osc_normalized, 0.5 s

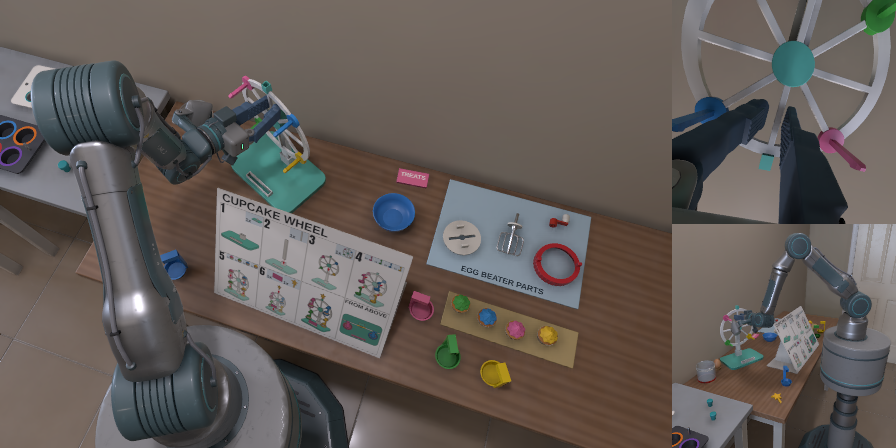R 650 150 264, 91 -37 -20, 38 93 1, 21. Base. Camera 41 -287 1161, 39 19 -90, 37 -93 -3

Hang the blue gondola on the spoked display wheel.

[-0.445, 0.231, -0.056, 0.085, 0.131, -0.085, 0.16, 0.000, 0.000, 0.000]
